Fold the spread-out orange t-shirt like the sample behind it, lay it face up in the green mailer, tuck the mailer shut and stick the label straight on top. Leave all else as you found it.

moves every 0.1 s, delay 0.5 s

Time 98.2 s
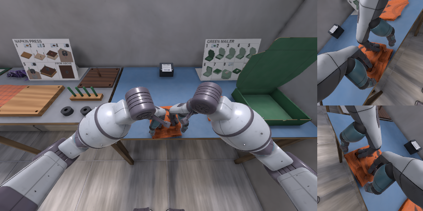C550 R529625319517596479443527578042t522527653i530590655m505590655e628617269 L499625315487596477456473414043t521474653i530410655m506411654e395620285 E500550

R501489498499499500500e510480511 L498490498499501500500e492481513
R501485499500498501500e513474512 L498485499500501499500e488474516
R502482500e514472512 L497482500501502499500e487470517
R503482500501499501500e510478509 L497482500e488469516
R502484501e508483506 L499484500e491473514
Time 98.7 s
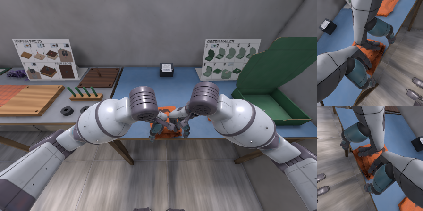C550 R530622312523593471444537574042t522527653i530590655m505590655e631609275 L498623308482593469456464418043t521474653i530410655m506411654e394613291 E500550

R502487501501499501500e507485505 L499487500500500499500e493479511
R502491501e507485505 L500491501e494483508
R501495500e506487504 L499495500500501500500e495487506
Re504491502 Le497491504
R500499500 L500499500500500500500
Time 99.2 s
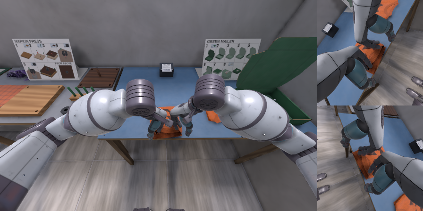C550 R531615312522594473442535573042t522527653i530590655m505590655e637598280 L497615308482594470454465418043t521474653i530410655m506411654e388600299 E500550

hold
hold
hold
hold
hold
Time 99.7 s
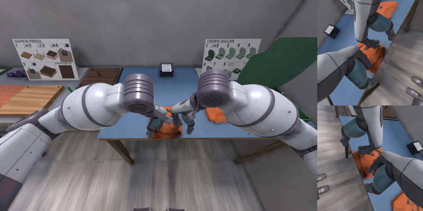C550 R531612312522594474441534573042t522527653i530590655m505590655e639592282 L497612308483594471454466418043t521474653i530410655m506411654e387594302 E500550

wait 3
R500500501 L499500501e495494501
R499501503 L497500503501500499500e491489500
R497501505501501501500 L494500506502500499500e486485499
R496501508 L492500508502500499500e484486497
R495501510502502502500 L489499512503500498500e481488492
R493503512503503502500 L487500515504500497500e479492487
R491505513504503502500 L484500518505500497500
R490506514504503502500 L483500521506500497500
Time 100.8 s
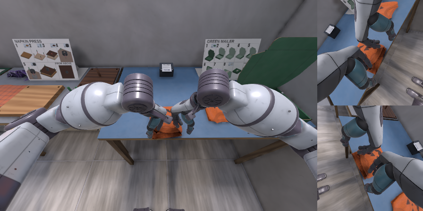C550 R531613313522594474441534573042t522527653i530590655m505590655e639593282 L496613310483594472453467418043t521474653i530410655m506411654e384591302 E500550

R490507515504503503500 L482500526507500496500
R489509514504504503500 L483500528507500496500
R489511511505504503500 L485500530507500496500
R489512508505504503500 L487500532507499496500e485504482
R488515505504504503500 L488502535506498496500
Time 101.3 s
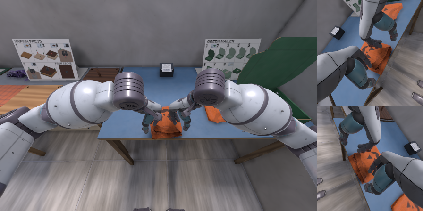C550 R527614318518596477443529577042t522527653i530589655m505590655e636595283 L491612317487597478452474416043t521474653i530410655m506411654e374586296 E500550

R487518503502504502500 L489502535506498496500
R488518502502503501500 L490503533506498497500
R491515500502503500500 L493503529506498497500
R495511494500502500500 L497504523505498498500
R498507488498501499500 L499505518505498498500
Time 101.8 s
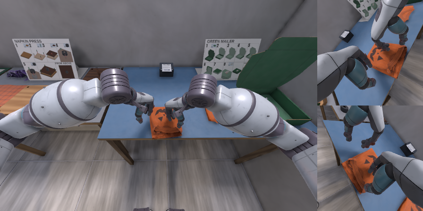C550 R522619324512598483447521582042t522527653i530589655m505590655e633600282 L483612332493599489451487414043t521474653i530410655m506411654e365586288 E500550

R500503486497499498500 L500504512504498498500
R500501485495499497500 L500503509
R500499485494499496500 L499502507
R500498485493499496500 L500502506501499500500
R500498486493499496500 L500501505
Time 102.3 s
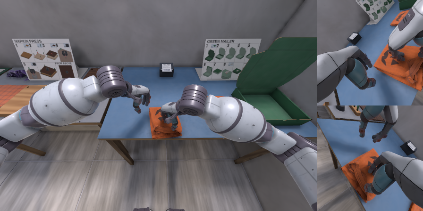C550 R517626324510598483451519585042t522527653i530590655m505590655e630605281 L480614347498600497454496411043t521474653i530410655m506411654e364587285 E500550

R500498485493499496500e494497510 L501501503500499500500
R500498484493499496500e498490512 L501501502500499500500
R500498482493498496500e502482514 L502501502
R501498483494498496500e504478515 L502501502500499500500
R501499483494498496500e504478515 L502501502500499500500
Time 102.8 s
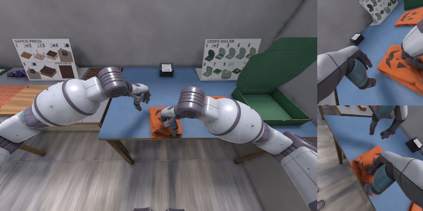C550 R518626316515596475451529582042t522527653i530589655m505590655e627605284 L480615351500600500456500410043t521474653i530410655m506411654e364588285 E500550

R501498488495499497500e502481513 L502501502
R501496493496499498500e502484511 L502500502
R502492497498498500500e504485507 L502501501500499500500
R503489498500498501500e507484505 L502501501
R504485499502499502500e508485502 L502500501
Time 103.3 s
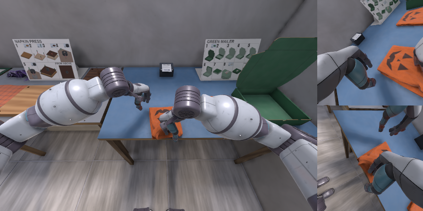C550 R518626307523591466452541577042t522527653i530589655m505590655e628597290 L481616352500600500457500410043t521474653i530410655m506411654e365589286 E500550

R504484500502499502500 L502501500
R504484501502499501500 L502501500
R504485501501499501500
R504488500501499501500 L501500501
R504490501
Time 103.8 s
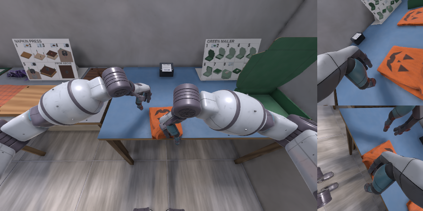C550 R519621304525590463450544574042t522527653i530589655m505590655e630589294 L482616353500600500458500409043t521474653i530410655m506411654e366589287 E500550

R503493501 L501500500
R501495501
R500498500
hold
hold
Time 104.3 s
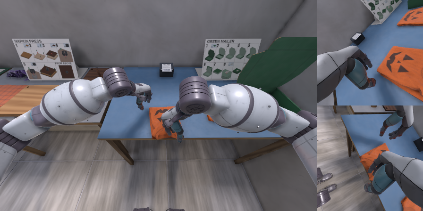C550 R521615304524591466448541575042t522527653i530589655m505590655e633586294 L482616353500600500458500409043t521474653i530410655m506411654e367590287 E500550

R501500502501500500500t500497500i500503500m500503500 L501500500t500503500i500496500m500496500
R501500505501500501500t500493500i500506500m500506500 Lt500507500i500493500m500493500
R502500510502501501500t500490500i500509500m500509500 L502501500t500509500i500491500m500491500
R502500514503501502500 L503502501500499500500
R503500520504501502500 L505503501
R504500524504502503500 L506503501499498500500e505500506
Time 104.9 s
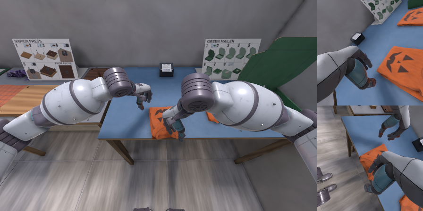C550 R522613304524591466448541575042t522527653i530590655m505590655e633585294 L482617353500600500458500409043t521474653i530410655m506411654e367590287 E500550

R505500527505502503500 L506503501
R505500527505502503500 L506503502499498501500
R503500528506502504500 L507504501
R502501528506502504500 L507504500
R502501527505502503500e505498496 L506504500
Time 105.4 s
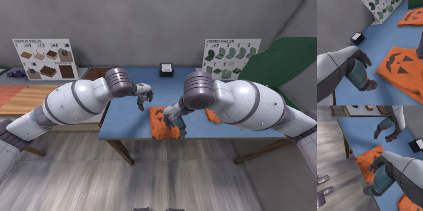C550 R522613311521593470448536577061t521517653i530599655m505599655e635584292 L484617354500600500459500409061t521483653i530401655m506401654e369590288 E500550

R502501526505502503500e504497496 L506504500500499500500
R501501526506502503500e504498496 L506504501
R501503526506502503500 L507504500
R501505526506502503500 L507503500
R500507526506502504500 L506503500
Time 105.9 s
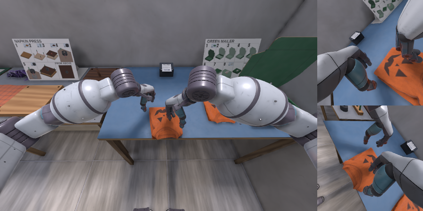C550 R524613327514597478449526582062t521517653i530599655m505599655e638584289 L487619354499600499461498408061t521483653i530401655m506401654e372592291 E500550

R500510525506502503500 L506504500
R500511525505502503500 L506504500
R499513524505501503500 L506504500499499500500
R499513523506501503500 L506504500
R498512519505501503500 L505504500
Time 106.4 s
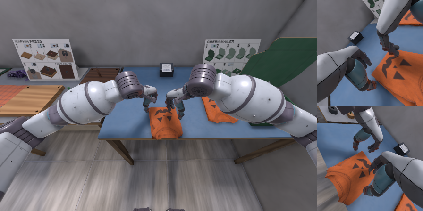C550 R524616340508599487451515586062t521517653i530599655m505599655e638585288 L491621354499600499462498407061t521483653i530401655m506401654e375594292 E500550

R498510515504501502500 L504503500
R499507510503501501500
R499504506 L502501500
R500501503 L501500500
hold
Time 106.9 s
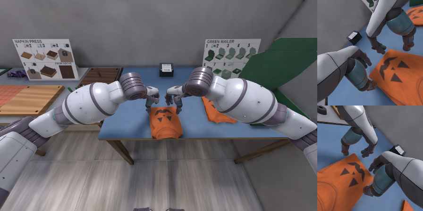C550 R523621352504600494452507588062t521517653i530599655m505599655e638589286 L493623354499600498463497407061t521483653i530401655m506401654e378596294 E500550

R500500500
hold
hold
hold
R500502500500501501500 L500501500500499499500
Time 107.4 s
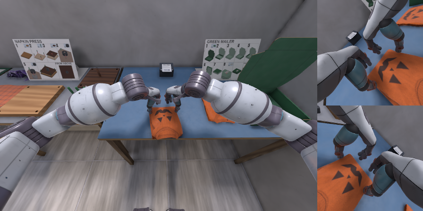C550 R523623356502600497453503588062t521517653i530599655m505599655e637590286 L494624354499600498463497407061t521483653i530401655m506401654e378596294 E500550

R500503500500502502500 L500503500500498498500
R501505500499504503500 L501505500500497497500
R501506500499505504500e504502495 L501507500499496497500
R502508500499505504500 L501508500499495496500
R502508500499505504500 L501508500499494496500
R501507500499505505500 L501508500500494495500
R501507499499505505500 L501508500500495495500
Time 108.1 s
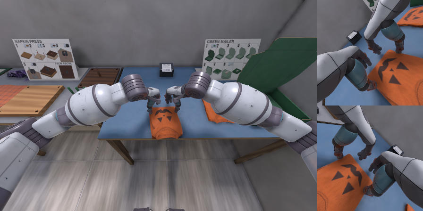C550 R523624356500600497455503589062t521517653i530599655m505599655e637591285 L495625354501600498465498406061t521483653i530401655m506401654e378597293 E500550

R501506499499504504500 L501506500500496496500
R501504500499503502500 L500504500500497498500
hold
L500501500
hold
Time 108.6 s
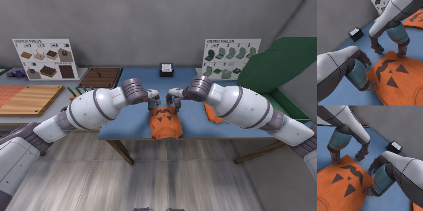C550 R523628355491599495464501593062t521517653i530599655m505599655e639593281 L496629354510599497474500403061t521483653i530401655m506401654e378601289 E500550

hold
R500501500 L500501500
R499503500 L500502500
R499504500 L501504500
R499504499 L501504500
R500504500 L501504500
R500504500 L500504500
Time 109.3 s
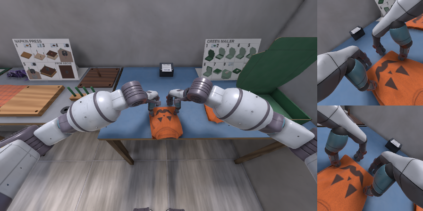C550 R523629355490599495466502594062t521517653i530599655m505599655e639593280 L496629354511599497476500403061t521483653i530401655m506401654e378602288 E500550

R500504500 L500504500
R500503500 L500503500
R500503500
L501502500t501500500
R500503500 L501503500
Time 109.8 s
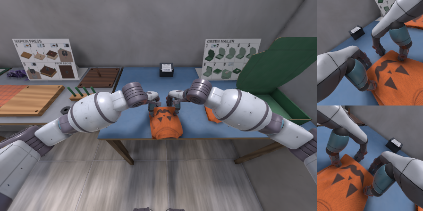C550 R523631355490599495466502594062t521517653i530599655m505599655e639594280 L496631354511599497476500403061t521483653i530401655m506401654e378603288 E500550

hold
R500503500t500501500 L500503500
hold
L500503500
R500504501
